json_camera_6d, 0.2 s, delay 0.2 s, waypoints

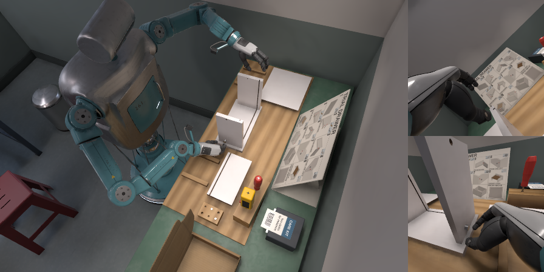R 71 36 1276, 40 -20 89, 88 35 -32, 13, tips 15 27 125, 15 67 126, 7 43 74. L 219 -284 1164, 49 68 55, -64 -15 76, 66, tips 15 -6 125, 21 -87 125, 4 -87 125. Base. Camera 1172, -11 -51 -85
{"right": {"position": [0.071, 0.036, 1.276], "rotation": [0.252, -0.915, -0.315, 0.879, 0.352, -0.320], "gripper": 0.013, "thumb": [0.015, 0.027, 0.125], "index": [0.015, 0.067, 0.126], "middle": [0.007, 0.043, 0.074]}, "left": {"position": [0.219, -0.284, 1.164], "rotation": [-0.597, 0.717, -0.361, -0.637, -0.150, 0.756], "gripper": 0.066, "thumb": [0.015, -0.006, 0.125], "index": [0.021, -0.087, 0.125], "middle": [0.004, -0.087, 0.125]}, "base": [0.000, 0.000, 0.000]}

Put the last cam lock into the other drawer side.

{"right": {"position": [0.071, 0.028, 1.282], "rotation": [0.247, -0.913, -0.326, 0.880, 0.352, -0.318], "gripper": 0.013, "thumb": [0.015, 0.027, 0.125], "index": [0.015, 0.067, 0.126], "middle": [0.007, 0.044, 0.074]}, "left": {"position": [0.219, -0.284, 1.163], "rotation": [-0.597, 0.717, -0.361, -0.637, -0.150, 0.756], "gripper": 0.066, "thumb": [0.015, -0.007, 0.124], "index": [0.021, -0.087, 0.125], "middle": [0.004, -0.087, 0.125]}, "base": [0.000, 0.000, 0.000]}
